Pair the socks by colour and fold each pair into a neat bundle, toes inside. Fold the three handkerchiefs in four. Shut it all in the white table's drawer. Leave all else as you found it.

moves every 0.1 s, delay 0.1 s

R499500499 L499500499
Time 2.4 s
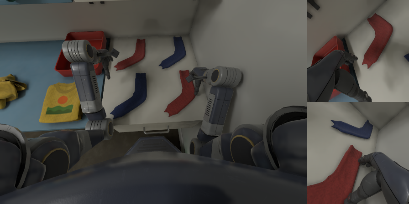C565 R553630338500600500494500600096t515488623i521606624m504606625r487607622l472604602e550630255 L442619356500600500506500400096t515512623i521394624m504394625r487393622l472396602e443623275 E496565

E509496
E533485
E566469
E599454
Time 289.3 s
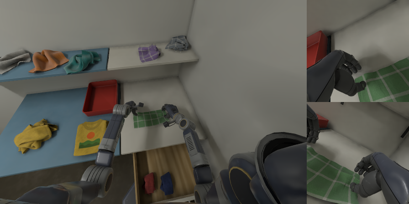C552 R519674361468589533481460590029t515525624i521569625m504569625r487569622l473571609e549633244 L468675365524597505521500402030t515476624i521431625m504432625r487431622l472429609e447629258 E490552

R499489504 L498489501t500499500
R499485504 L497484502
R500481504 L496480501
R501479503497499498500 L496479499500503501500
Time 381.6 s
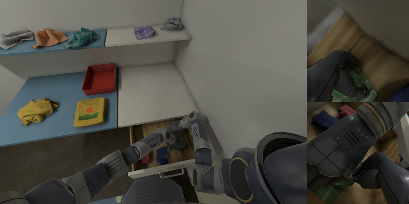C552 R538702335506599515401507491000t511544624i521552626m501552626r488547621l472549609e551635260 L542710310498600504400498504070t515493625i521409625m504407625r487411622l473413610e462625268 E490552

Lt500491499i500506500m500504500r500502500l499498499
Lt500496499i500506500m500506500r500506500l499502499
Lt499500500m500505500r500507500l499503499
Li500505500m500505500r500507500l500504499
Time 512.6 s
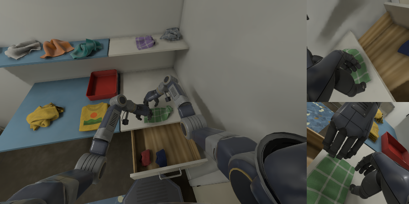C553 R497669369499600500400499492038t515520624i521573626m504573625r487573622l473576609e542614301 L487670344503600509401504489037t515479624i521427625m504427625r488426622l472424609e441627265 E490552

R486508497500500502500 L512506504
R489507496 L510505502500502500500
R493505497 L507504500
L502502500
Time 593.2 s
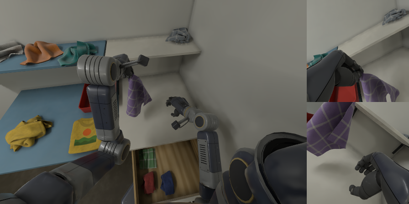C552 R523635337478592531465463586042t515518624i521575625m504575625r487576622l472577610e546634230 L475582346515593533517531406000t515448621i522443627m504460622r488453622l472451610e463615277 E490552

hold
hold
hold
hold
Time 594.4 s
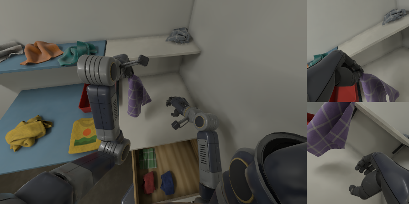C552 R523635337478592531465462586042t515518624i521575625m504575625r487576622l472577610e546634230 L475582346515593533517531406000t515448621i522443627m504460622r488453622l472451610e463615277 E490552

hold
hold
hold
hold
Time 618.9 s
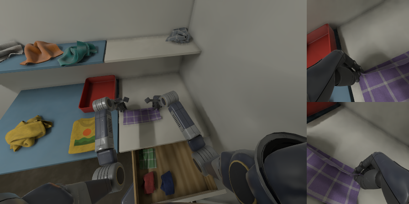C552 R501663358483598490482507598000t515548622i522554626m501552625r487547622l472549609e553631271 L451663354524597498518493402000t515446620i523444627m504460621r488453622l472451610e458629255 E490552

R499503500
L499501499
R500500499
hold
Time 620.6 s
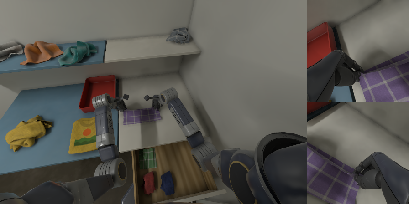C552 R502661358485598484482513598000t515548622i522554626m501552625r487547622l472549609e552630275 L451660354524597491518487402000t515446620i523444627m504460621r488453622l472451610e460628259 E490552

R500489494494500498500 L500486493494500499500
R500488493493500498500 L500486492493501500500
R500488493493500498500 L500486491493501500500
R501490492493499498500 L501488490493500499500
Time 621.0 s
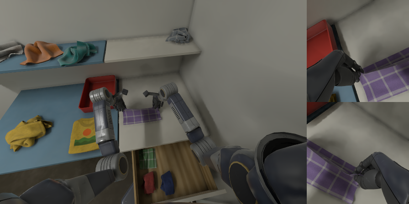C552 R502657355487596476483521596000t515548622i522554626m501552625r487547622l472549609e552628279 L452655351526595483517479404000t515446620i523444627m504460621r488453622l472451610e461625263 E490552

R502492491494499498500 L502491489493500499500
R501495490494500498500 L502493488494500500500
R501497490494500498500 L501495488495500499500
R501498490496500499500 L501498489495500499500
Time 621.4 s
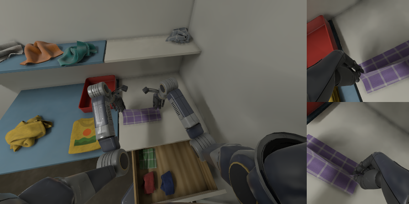C552 R503653351490593465483533593000t515548622i522554626m501552625r487547622l472549609e551626283 L453650346526593473517468407000t515446620i523444627m504460621r488453622l472451610e462623266 E490552

R501499492497500499500 L500499492496500499500
R501500495 L500500495
L499500497
R499500498i496475488
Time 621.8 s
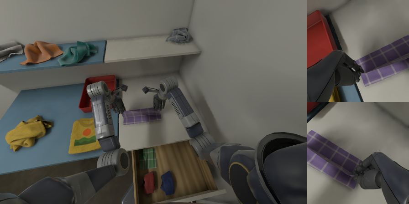C552 R504652348491592461484537591000t515548622i522554626m501552625r487547622l472549609e551626283 L453649343527591468517462409000t515446620i523444627m504460621r488453622l472451610e462623266 E490552

hold
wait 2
R500498498 L500498497
R500495497m504487494 L500495495
R500494495t506534479 L500493493
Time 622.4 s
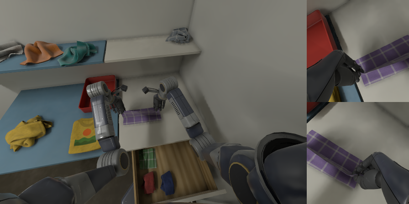C552 R504652348492592461483537591000t515548622i523553626m501552625r487547622l472549609e551626283 L453649342527591468517462409000t515446620i523444627m504460621r488453622l472451610e462623266 E490552

R500494493 L501492491
R501495492 L501493489
R501496492 L501495488
R501497490i496475487 L502497486
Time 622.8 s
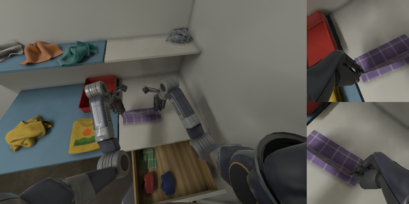C552 R504650346491592461483537591000t515548623i523553626m501551625r487547622l472549609e552627282 L454646339527591468517463409000t515446620i523444627m504460621r488453622l472451610e462624264 E490552

R501499489 L502499486
R501501490 L501500487
R501502492 L500502490
R500506497499500500500 L500506497499500500500
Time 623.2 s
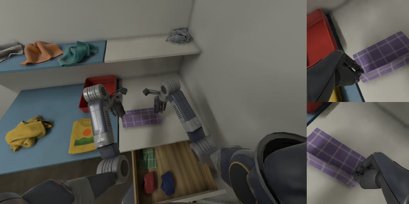C552 R505649342491592461484537591000t515548622i522553626m501551625r487547622l472549609e552628279 L455645334527591468517463409000t515446620i523444627m504460621r488453622l472451610e462626260 E490552

R499510502498500500500 L499510503
R498511504 L498512506498500500500
R498510505499500499500 L497511507
R498509505498500499500 L497510507498500499500
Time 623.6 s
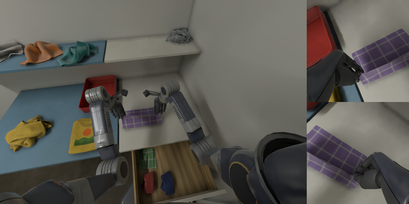C552 R505653342491591459483539591000t515548622i522553626m501551625r487547622l472549609e552628279 L455649334527590466517461410000t515446620i523444627m504460621r488453622l472451610e462627260 E490552

R498507505498500500500 L498509507498500499500
R499506505498500500500 L498507508498500500500
R499505504498500499500 L498506508
R498504503 L498505506499500500500
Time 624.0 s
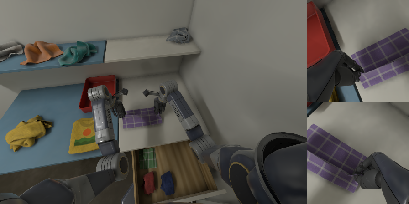C552 R504657345492590456484542589000t515548622i522553626m501551625r487547622l472549609e551627281 L454653338528588463516457411000t515446620i523444627m504460621r488453622l472451610e461625263 E490552

R498503502499500500500 L498504504
R499501501
L499500500
hold
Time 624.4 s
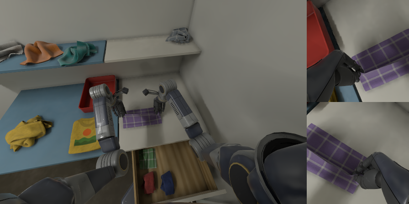C552 R504658346492589454484544588000t515548622i522554626m501551625r487547622l472549609e551626283 L454654340528588462516456411000t515446620i523444627m504460621r488453622l472451610e461624265 E490552

hold
R499501500 L499501500499500500500
R499502501 L499503502
R499503502499500499500 L498505503499500499500
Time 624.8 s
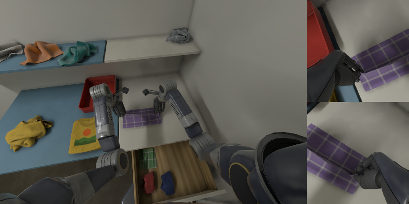C552 R504658347492589455484544588000t515548622i522554626m501551625r487547622l472549609e551626283 L454655341528588461516456412000t515446620i523444627m504460621r488453622l472451610e461624266 E490552

R499504503498500499500 L498506504499500499500
R499504504 L498506506499500500500
R499504504498500500500 L498506507498500500500
R498504504 L498506506
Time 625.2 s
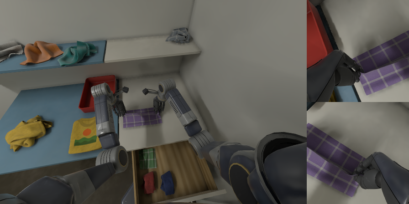C552 R504660349493588453484546587000t515548622i522554626m501551625r487547622l472549609e550625285 L453657344529587459516454413000t515446620i523444627m504460621r488453622l472451610e461622268 E490552

R498504505499500499500 L497507506499500500500
R498504505498500499500 L498507507499500500500
R498503505 L498507507498500500500
R499504505499500500500 L498507506
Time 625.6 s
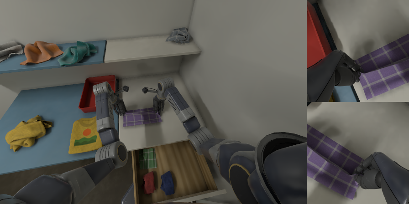C552 R503662351493586450484549586000t515548622i522554626m501551625r487547622l472549609e549623288 L453660347529586457515452414000t515446620i523444627m504460621r488453622l472451610e460620272 E490552

R499504506499500500500 L498506506499500499500
R498503505499500499500 L498506505499500499500
R498502504499500499500 L498505505499500500500
R498502504 L498505504
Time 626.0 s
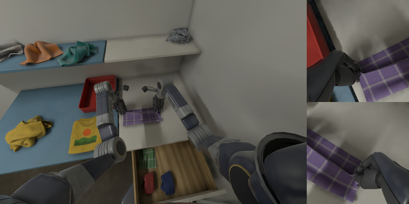C552 R503664354494585448485551585000t515548622i522554626m501551625r487547622l472549609e548621290 L452663350530584455515449415000t515446620i523444627m504460621r488453622l472451610e458618275 E490552

R499502503499500500500 L499503503
L499501501500500500500
hold
hold
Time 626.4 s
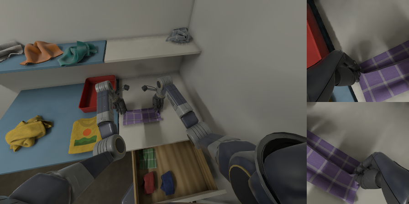C552 R502664355494585447484552584000t515548622i522554626m501551625r487547622l472549609e548620292 L452665352529584454515449415000t515446620i523444627m504460621r488453622l472451610e458616277 E490552

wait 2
R499498500t505530482i497478489m504490494r500502500l500502500 L499499499t505477485i496526488m500501499r499498500l499498500
R499497501t502509495i499496498m503501498r499511501l499508501 L499498500t503498497i498510496m499489503r499489501l498490501
R499497502t500482502i500512500m501513500r499524502l499519501 L499497501t501524503i499490499m499471506r499476502l499479501
R499498502t500473503i500513499m500516500r500521500l500520500 L499497502t501532505i500485499m499473505r500478500l500478500
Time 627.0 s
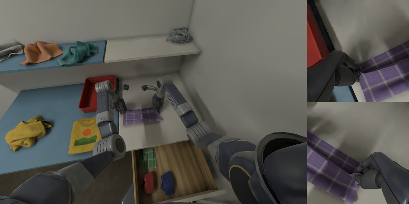C552 R502664356494585447485551584000t515548622i522554626m503552626r487548622l472550609e548620293 L452664352529584454515449415000t514446620i523444627m504460621r487452622l472450609e458616277 E490552

R499498502t500470502i498519499m500517500r501514499l501513499 L499497502t500537505i498486498m499473505r501485499l502486499
R499497502t500484500i499511499m500511500r501506498l501508499 L499498502i498489498m501485500l502493499
R498497503t500496500i499505500m500505500l501505500 L498498502t500507500i499496499m501493499l501497499
R498497504t500501500m500501500 L498497503t500499500m501497500
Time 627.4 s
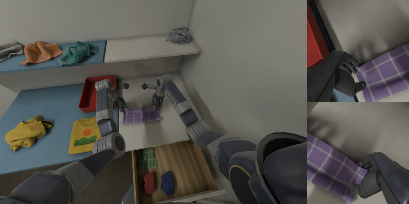C552 R502663357494585447485552584037t515520624i521573625m504571625r487571622l472571609e547619294 L451663353529584454515449415035t515480624i521429625m503431625r487428622l472427610e457615279 E490552

R498498504 L499498503
R498498505 L499498504
R498497506501500500500 L498497505501500500500
R498497507502500500500 L498497505502500500500
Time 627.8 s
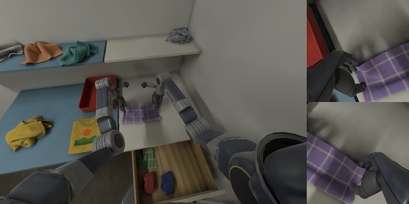C552 R502662360494585447485552584036t515521624i521572626m504572625r487573621l473574610e546617296 L451662355529584454515449415036t515479624i521428625m504428625r488427622l472425609e457613281 E490552

R498496506504500501500 L498496505503500500500
R498493506505500501500 L498494506505500501500
R499491505506500501500 L498491505506500501500
R499488504507500501500 L499489503506500501500
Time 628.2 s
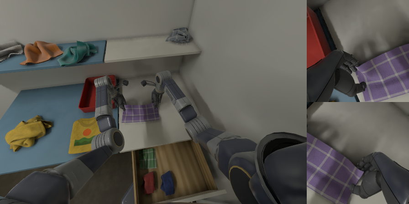C552 R501660363493587451484547587036t515521624i521572626m504572625r487573621l473574610e546616297 L450661359529586458515453413036t515479624i521428625m504428625r488427622l472425609e457612281 E490552

R499486501507500501500 L499486500508500501500e507503496
R499485498508500501500 L500484497509500501500
R500483495509500502500e508506493 L500483495509500501500
R501482494509500502500 L500482494509500502500
